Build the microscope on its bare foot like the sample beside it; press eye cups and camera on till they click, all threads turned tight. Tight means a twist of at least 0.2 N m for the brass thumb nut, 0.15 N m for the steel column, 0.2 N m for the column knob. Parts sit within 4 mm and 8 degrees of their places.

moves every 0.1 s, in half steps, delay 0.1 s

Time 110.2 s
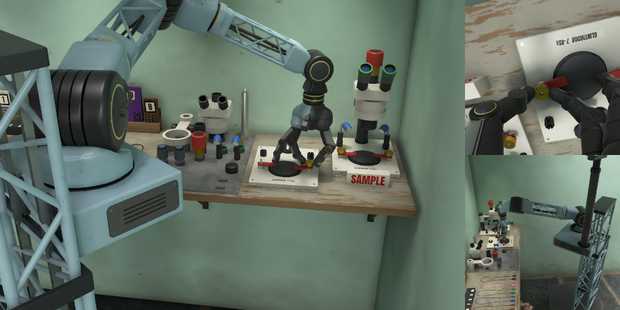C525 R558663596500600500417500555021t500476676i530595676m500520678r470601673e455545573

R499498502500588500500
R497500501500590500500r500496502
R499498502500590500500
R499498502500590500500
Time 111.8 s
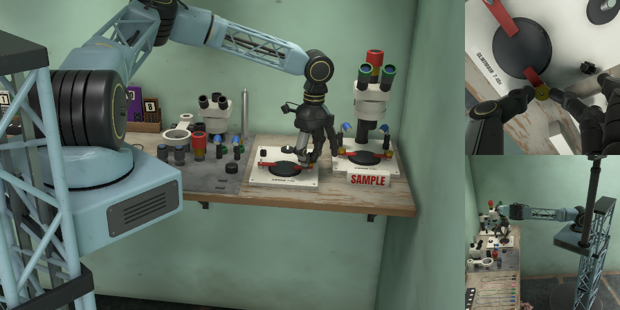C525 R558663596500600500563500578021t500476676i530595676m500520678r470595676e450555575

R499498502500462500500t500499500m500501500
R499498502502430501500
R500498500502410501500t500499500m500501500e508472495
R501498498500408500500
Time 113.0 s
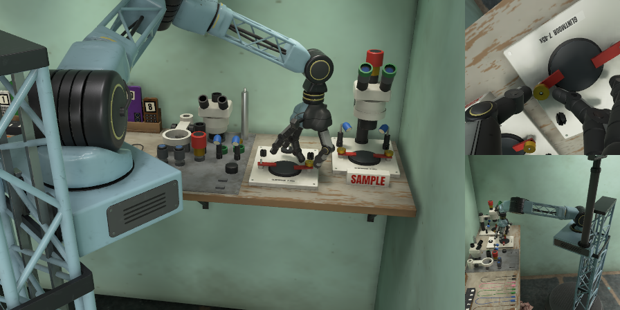C525 R557662596500600500417500556032t500471676i530613666m500526678r470616664e455544572

R500500500500410500500i500511492r500508493
R499500497500410500500i500507495
R501500498502410501500r500503498
R501498498502410501500
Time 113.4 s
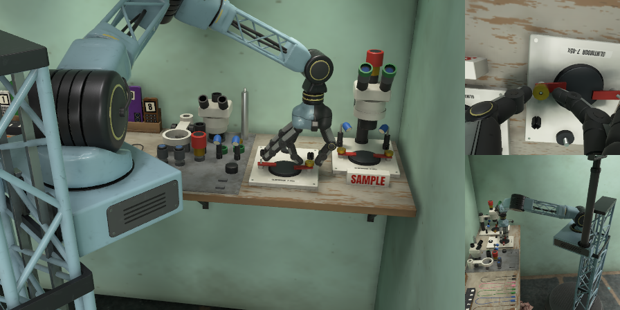C525 R557662596500600500400500496032t500471676i530624657m500526678r470624657e458539571

R501500498500410500500
R500498500500410500500
R501500498500408500500
R503498499500406500500
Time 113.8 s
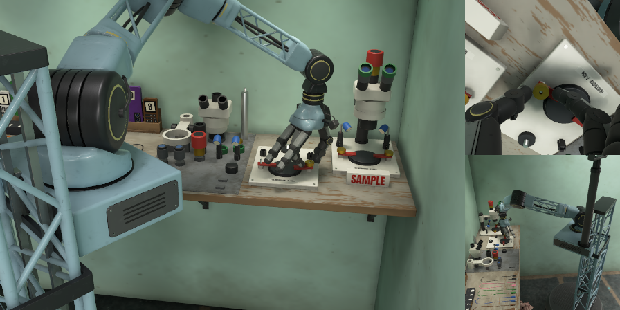C525 R557662595500600500417500444032t500471676i530624657m500526678r470625657e461535569

R501500498500406500500
R500500500502406501500
R501500498502408501500
R500498500500408500500
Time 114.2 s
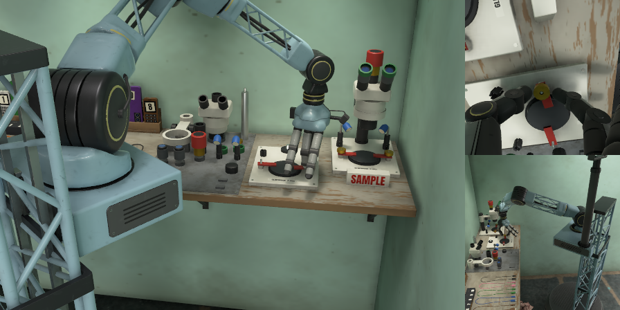C525 R557662595500600500469500405032t500471676i530624657m500526678r470624657e465530566

R500498500500406500500
R501500503500404500500
R503500499500404500500
R500502500502408501500
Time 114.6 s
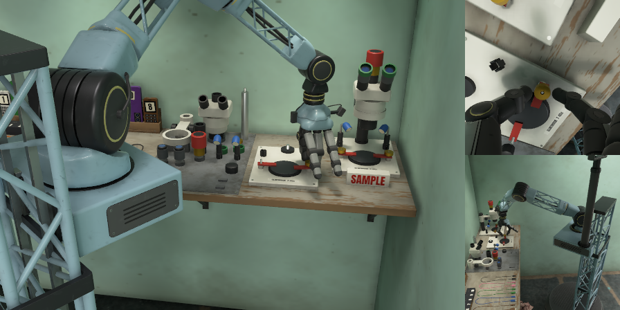C525 R558663595500600499542499409032t500471676i530624657m500526678r470624657e472523562

R500500500502438501500
R501500498500474500500
hold
hold
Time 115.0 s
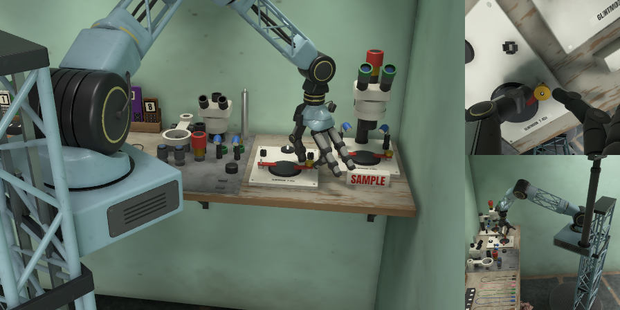C525 R558663595500600500566500425032t500471676i530624657m500526678r470624657e475521560

hold
hold
Rt500501500m500499500
R501500498500504500500t500505500m500496500
R501500498500506500500m500495500
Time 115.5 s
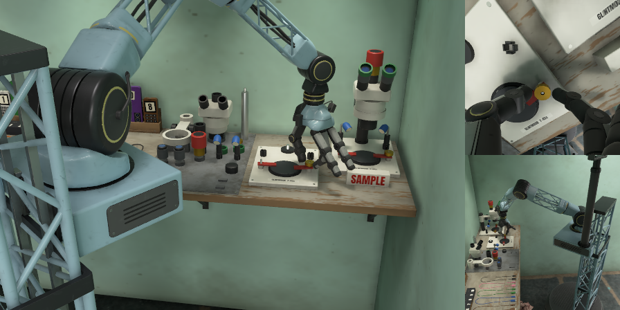C525 R558663595500600500565500424031t500471676i530624657m500526678r470624657e474521560

R501500498500514500500t500505500
R500500500500544500500t500499500m500495500e480518514
R500500500500576500500t500503499m500495499
R500502500500592500500t500507497i500496503m500491496r500496503
